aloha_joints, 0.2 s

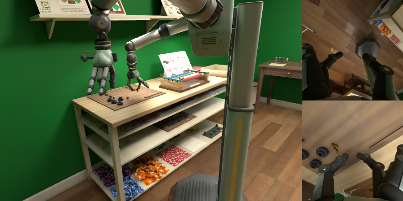R joints 77 40 -100 73 -72 -3 -80, 573 -307 86, -3 0 -100, -91 -41 3, 19, tips 0 -19 145, 23 102 129, 0 18 147, -23 101 130. L joints 132 67 -132 122 -79 11 -129, 425 368 299, 0 0 -100, 0 -100 0, 50, tips 0 35 145, 23 -98 133, 0 -33 147, -23 -99 133. Torso joints 849. Base. Camera 56 1038 503, 26 -90 -34, -96 -26 -5
[2.305, 1.161, -2.311, 2.133, -1.385, 0.200, -2.256, 0.40, 0.000, 0.035, 0.145, 0.023, -0.098, 0.133, 0.000, -0.033, 0.147, -0.023, -0.099, 0.133, 1.349, 0.696, -1.740, 1.276, -1.250, -0.059, -1.405, 0.15, 0.000, -0.019, 0.145, 0.023, 0.102, 0.129, 0.000, 0.018, 0.147, -0.023, 0.101, 0.130, 0.849, 0.000, 0.000, 0.000]

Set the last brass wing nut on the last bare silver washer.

[2.305, 1.162, -2.311, 2.134, -1.385, 0.201, -2.256, 0.40, 0.000, 0.035, 0.145, 0.023, -0.102, 0.129, 0.000, -0.033, 0.147, -0.023, -0.102, 0.129, 1.358, 0.545, -1.799, 1.076, -1.214, 0.004, -1.676, 0.15, 0.000, -0.019, 0.145, 0.023, 0.102, 0.130, 0.000, 0.017, 0.146, -0.023, 0.103, 0.129, 0.849, 0.000, 0.000, 0.000]
